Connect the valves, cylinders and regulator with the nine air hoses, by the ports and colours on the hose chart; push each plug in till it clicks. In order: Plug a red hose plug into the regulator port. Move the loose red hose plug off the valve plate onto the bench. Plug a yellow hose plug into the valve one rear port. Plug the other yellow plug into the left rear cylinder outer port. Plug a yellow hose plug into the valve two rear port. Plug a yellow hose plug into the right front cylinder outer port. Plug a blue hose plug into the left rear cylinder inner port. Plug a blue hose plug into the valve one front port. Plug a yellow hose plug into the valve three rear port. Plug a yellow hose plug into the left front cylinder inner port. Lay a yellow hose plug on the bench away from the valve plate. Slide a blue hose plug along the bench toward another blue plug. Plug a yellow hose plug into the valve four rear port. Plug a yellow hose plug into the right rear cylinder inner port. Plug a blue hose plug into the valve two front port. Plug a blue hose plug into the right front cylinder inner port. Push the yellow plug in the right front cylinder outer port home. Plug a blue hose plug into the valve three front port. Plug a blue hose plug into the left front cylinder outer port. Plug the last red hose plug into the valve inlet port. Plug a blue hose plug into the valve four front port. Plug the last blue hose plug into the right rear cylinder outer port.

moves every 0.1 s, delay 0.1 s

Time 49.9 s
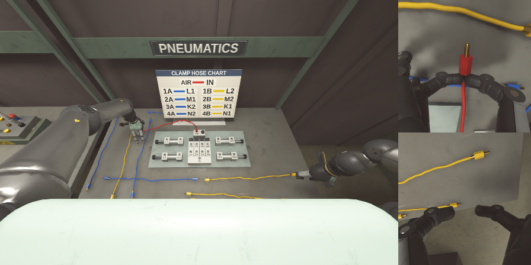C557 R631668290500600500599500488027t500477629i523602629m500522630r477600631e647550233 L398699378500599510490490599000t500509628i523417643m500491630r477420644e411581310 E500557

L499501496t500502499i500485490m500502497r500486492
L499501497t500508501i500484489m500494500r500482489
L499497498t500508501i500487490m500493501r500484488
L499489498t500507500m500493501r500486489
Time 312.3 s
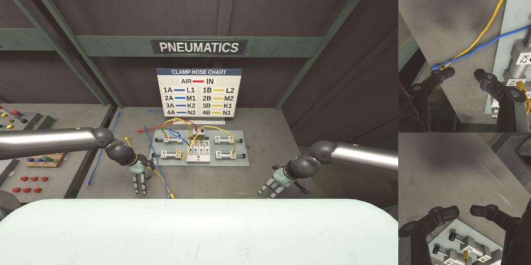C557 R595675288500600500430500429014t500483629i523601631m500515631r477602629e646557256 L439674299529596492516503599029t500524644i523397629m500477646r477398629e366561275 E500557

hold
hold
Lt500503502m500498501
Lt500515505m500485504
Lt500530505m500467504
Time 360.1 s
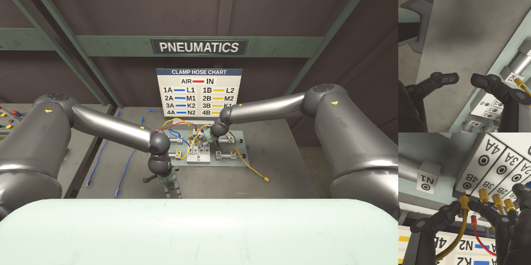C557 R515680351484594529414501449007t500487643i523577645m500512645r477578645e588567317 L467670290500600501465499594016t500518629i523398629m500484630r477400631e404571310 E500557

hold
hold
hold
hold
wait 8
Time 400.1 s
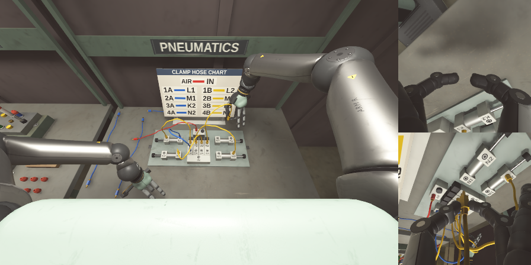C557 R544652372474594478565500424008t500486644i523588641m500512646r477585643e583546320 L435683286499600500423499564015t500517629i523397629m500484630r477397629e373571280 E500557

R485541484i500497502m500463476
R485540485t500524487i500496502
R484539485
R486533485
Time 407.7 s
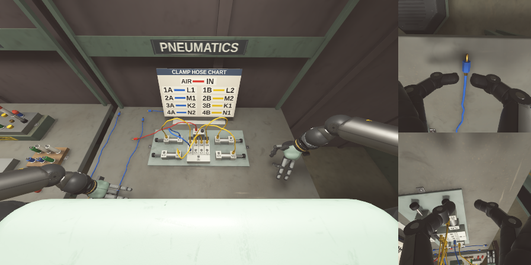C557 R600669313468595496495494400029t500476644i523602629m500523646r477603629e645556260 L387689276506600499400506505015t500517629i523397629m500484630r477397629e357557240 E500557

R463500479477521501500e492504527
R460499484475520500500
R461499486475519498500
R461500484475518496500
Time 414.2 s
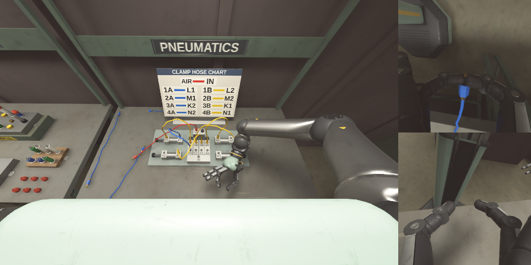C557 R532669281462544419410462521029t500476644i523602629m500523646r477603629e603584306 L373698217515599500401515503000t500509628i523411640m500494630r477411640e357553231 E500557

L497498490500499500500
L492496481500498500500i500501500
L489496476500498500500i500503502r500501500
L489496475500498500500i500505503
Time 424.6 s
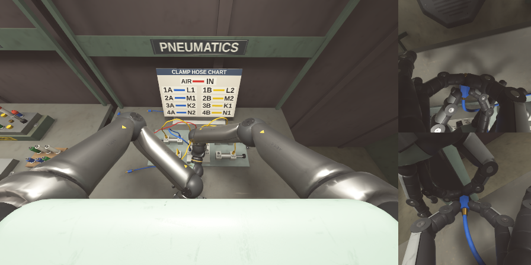C557 R491685276482544412410529533008t500486644i523593637m500512645r477595636e547595310 L490687268503599513404499528000t500509628i523422645m500493630r477423645e444591312 E500557

Ri500497502r500493504
Rr500493504
Lt500491495m500516489
Rr500494503 Lt500499500m500501500
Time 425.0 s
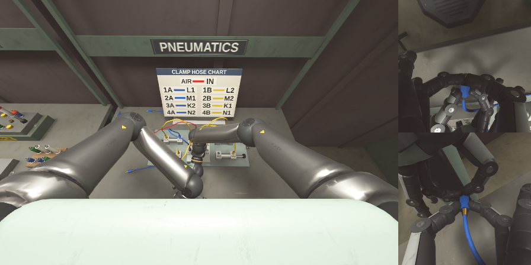C557 R491685276482544412410529533007t500486644i523588641m500512645r477586641e547595310 L490687268503599513404499528000t500509628i523422645m500493630r477423645e444591312 E500557

Lt500501500m500499500
hold
Rr500496502 Lt500501499
Lt500502500m500499500
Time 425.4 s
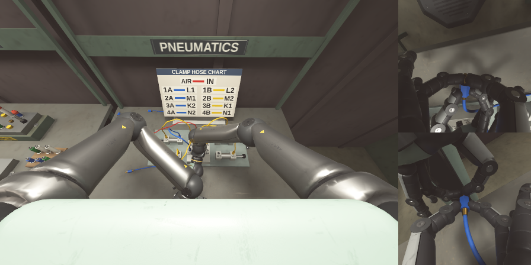C557 R491685276482544412410529533007t500487643i523587641m500512645r477581644e547595310 L490687268503599513404499528000t500510628i523422645m500492630r477423645e444591312 E500557

Lt500506500i500498499m500494500r500498499
Lt500509500i500487493m500491500r500488494
Lt500506500i500483490r500483491
Lt500502501i500483489m500496501r500484490
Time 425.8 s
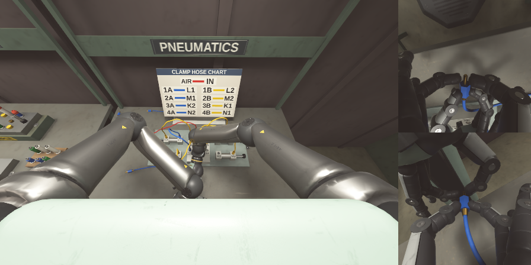C557 R491685276482544412410529533007t500487643i523587641m500512645r477578645e547594310 L490687268503599513404499528012t500516628i523415642m500486630r477416642e444591312 E500557

Li500489492m500499501r500488491
Li500492493r500491493
Li500495495m500501500r500493495
Li500496497r500496497
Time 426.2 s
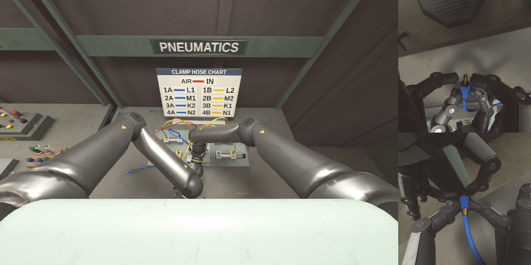C557 R491685276482544412410529533007t500487643i523587641m500512645r477578645e547594310 L490687268503599513404499528015t500517629i523400631m500484631r477399630e444591312 E500557

L498499495
L494497488500501500500
R501499501502499502500 L485496486500503500500
R503497506505498505500 L474496489499506501500
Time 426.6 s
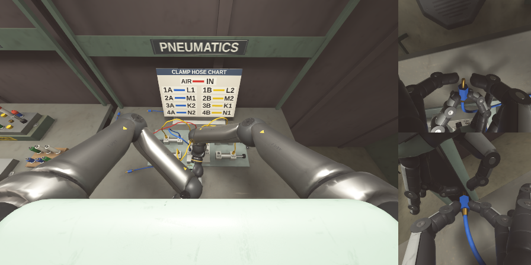C557 R491685276482545412410529533007t500487643i523587641m500512645r477578645e547594310 L488686265503599513405499530015t500517629i523397629m500485631r477398630e445592311 E500557

R504496509510496510500 L462497495499510502500
R504495509516493516500 L454497501498513502500e440484500
R504495508520491519500 L450497504498514503500e421481493
R503494506521489520500 L449497505498514503500e416475485
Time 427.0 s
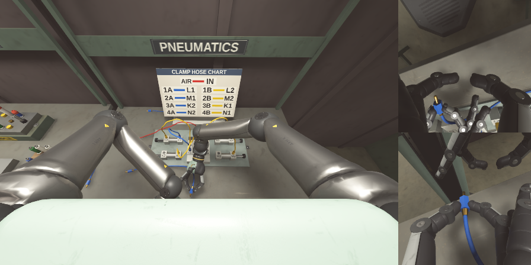C557 R493684280480556420404506528007t500487643i523587641m500512645r477578645e556591313 L471685264502599511410497544015t500517629i523398629m500485631r477398629e429589312 E500557

R503494506522487520500 L447496505498515503500e418464480
R503494505523487519500 L448495506497515502500e424456474
R503494506523486517500 L449493508497515502500e426457462
R504495506523485516500 L452492510497515502500e429465447
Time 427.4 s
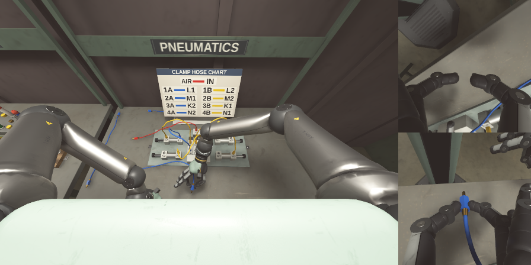C557 R494682283474573437404471506007t500487643i523587641m500512645r477578645e571584316 L448684267501600507422496563015t500517629i523398629m500485631r477398629e395575303 E500557

R504496506523483515500 L451492510497515501500e433469432
R504496505523483513500 L451493510498515501500e444477423
R503495505524482511500 L452493511498515501500e459485423
R504495505524482509500 L452492511497515501500e471489428
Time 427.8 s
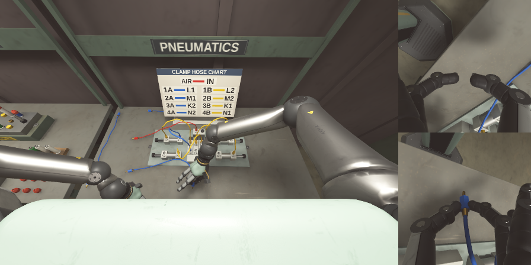C557 R495680288470587461418456464007t500487643i523587641m500512645r477578645e580576318 L424680274501600504440497580015t500517629i523398629m500485631r477398629e363560266 E500557

R504495506524481508500 L451492512497515502500e480491439
R504496506524480507500 L451492511498515502500e489491451
R504496506524480505500 L460493509498512501500e495492467
R503496505524480503500 L480496505499506501500
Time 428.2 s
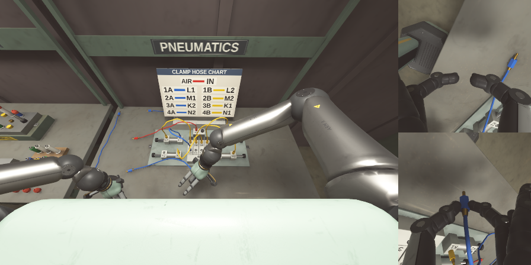C557 R496679291469593482436465432007t500487643i523587641m500512645r477578645e581571319 L405677278500600501457499590015t500517629i523398629m500485631r477398629e358557247 E500557

R503496507524480502500e490488505
R504496512524479500500e490491504
R505496521519483499500e504500499
R506498532511490500500e513499497
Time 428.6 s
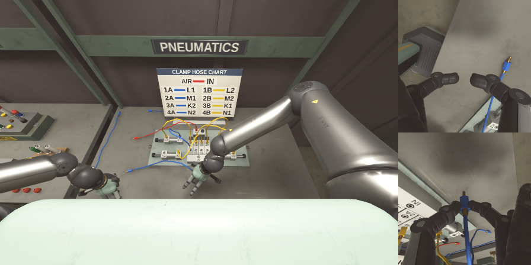C557 R497677296469595506461493408007t500487643i523587641m500512645r477578645e578567321 L402677279499600500460499592015t500517629i523398629m500485631r477398629e357556243 E500557

R507499540505497500500e514495498
R507499543e508490500 L501499499
R506499543
R506498543
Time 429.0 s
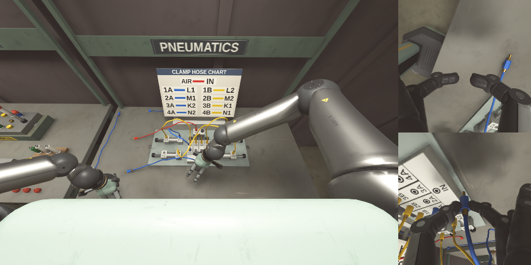C557 R500677314469594511466499406007t500487643i523587641m500512645r477578645e583565320 L402677279499600501460499592015t500517629i523398629m500485631r477398629e357556243 E500557

R505499542
R504500542
R500503535
R493507523
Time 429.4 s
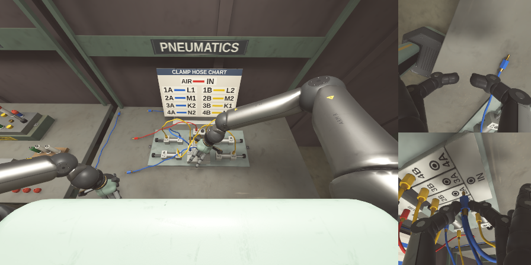C557 R501678333469594511466499406007t500487643i523587641m500512645r477578645e584563320 L402677279499600501460499592015t500517629i523398629m500485631r477398629e357556243 E500557

R490508512e484505503
R494505504
hold
hold
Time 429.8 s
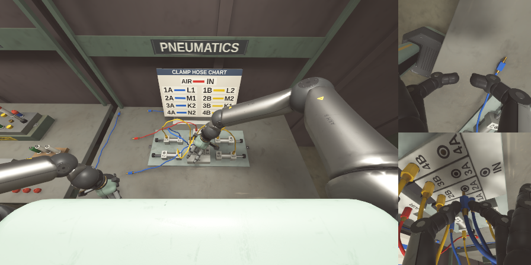C557 R498681338469594511466499406007t500487643i523587641m500512645r477578645e579564321 L402677279499600501460499592015t500517629i523398629m500485631r477398629e358556243 E500557

hold
hold
hold
hold
L501499500
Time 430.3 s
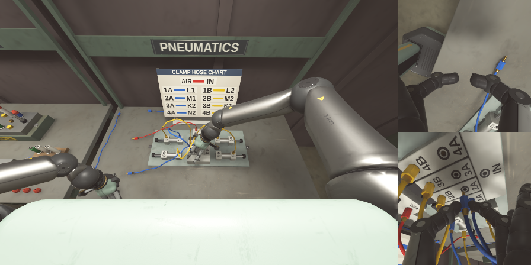C557 R498681338469594511466499406007t500487643i523587641m500512645r477578645e579565321 L402677279499600501460499592015t500517629i523398629m500485631r477398629e357556243 E500557

hold
hold
hold
hold
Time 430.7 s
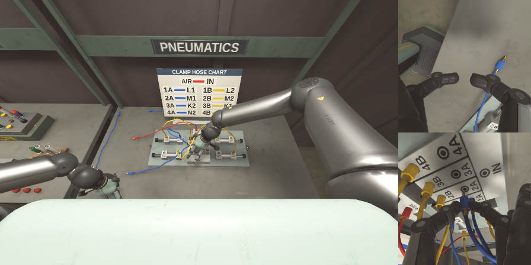C557 R498681338469594511466500406007t500487643i523587641m500512645r477578645e579565321 L402677279499600501460499592015t500517629i523398629m500485631r477398629e357556243 E500557

hold
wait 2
R500501499497499502500
R499503499495499503500
R500504499
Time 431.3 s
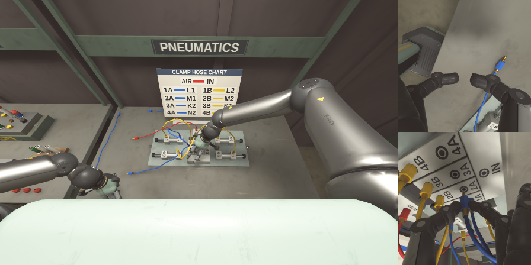C557 R498681338467594508467496406007t500487643i523587641m500512645r477578645e580565321 L402677279499600501460499592015t500517629i523398629m500485631r477398629e357556243 E500557

R500503499
R501503499
R501504499
R501505499
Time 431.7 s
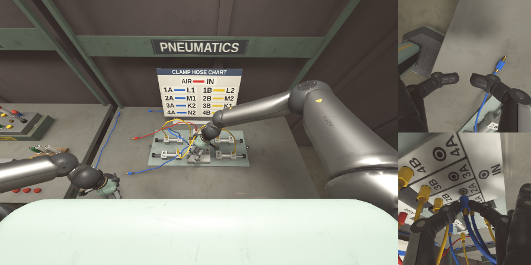C557 R498683337467594506467495406007t500487643i523587641m500512645r477578645e579566320 L402677279499600501460499592015t500517629i523398629m500485631r477398629e357556243 E500557

R501504499
R501502499
hold
hold
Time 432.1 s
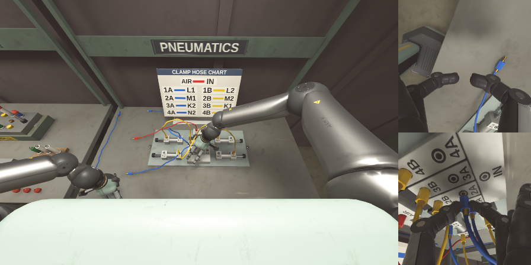C557 R497684338466594506467495406007t500487643i523587641m500512645r477578645e579568320 L402677279499600501460499592015t500517629i523398629m500485631r477398629e357556243 E500557

hold
R502504498
R502508498
R502510498
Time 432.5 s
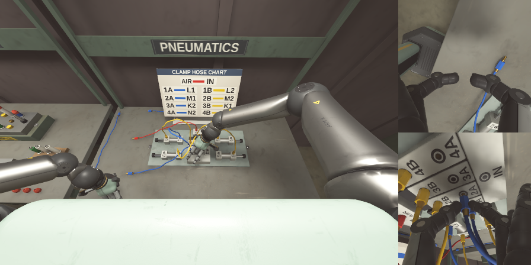C557 R497685338466594507467495406007t500487643i523587641m500512645r477578645e579568320 L402677279499600501460499592015t500517629i523398629m500485631r477398629e357556244 E500557

R502509498
R503511498
R503513497
R503512497499500500500
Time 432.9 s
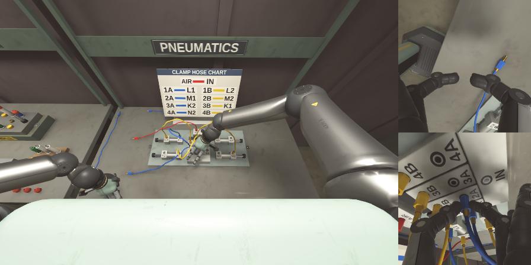C557 R498687338466594507467495406007t500488643i523587641m500513645r477578645e579570320 L402677280499600501460499592015t500517629i523398629m500485631r477398629e357556244 E500557

hold
hold
hold
hold
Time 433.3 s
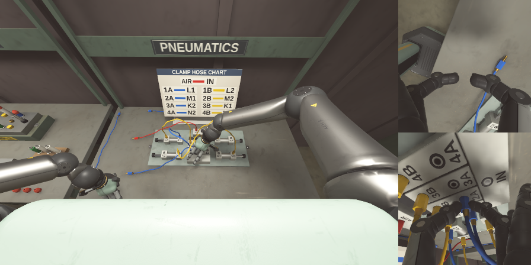C557 R497688338465594507467494406007t500488643i523587641m500513645r477578645e579570320 L402677280499600501460499592015t500517629i523398629m500485631r477398629e357556244 E500557

hold
hold
R502505497t500526485i500503498m500458471
R502503498t500516492i500507495m500471484r500508496
R501502498t500499500i500507495m500495497r500515491
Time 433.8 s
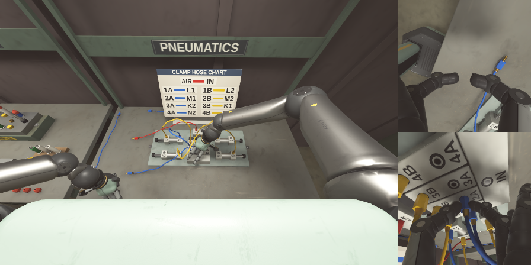C557 R497688338465594506467494406007t500488643i523587641m500513645r477578645e579570320 L402677280499600501460499592015t500517629i523398629m500485631r477398629e357556244 E500557

R502501498t500489502i500512490m500509501r500522485
R502497498t500487502m500511501r500518487
R503491498t500487502i500509492m500512502r500510492
R505484497t500490501i500506495m500506501r500505496
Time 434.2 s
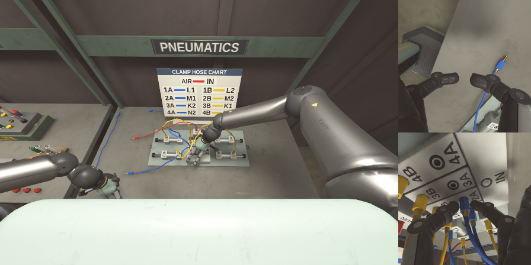C557 R498687337466594506467494406020t500480644i523595636m500518646r477598633e579570320 L402677279499600501460499592015t500517629i523398629m500485631r477398629e357556243 E500557

R509482495t500493501i500506495m500501500e509485501
R513483489t500498501i500506495m500499500
R514486482t500502500i500504496
R514491472t500504500i500504497
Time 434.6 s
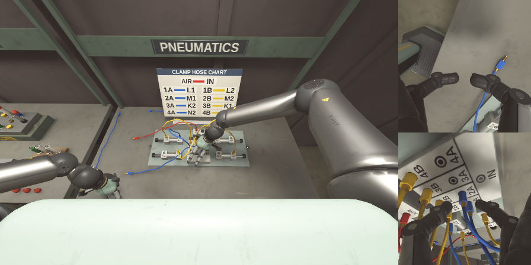C557 R501680335466594506467494406035t500471645i523599632m500524646r477603629e584564320 L402677279499600501460499592015t500517629i523398629m500485631r477398629e357556243 E500557

R513496463
R515500457
R518500456
R522500455500500500500e528512485
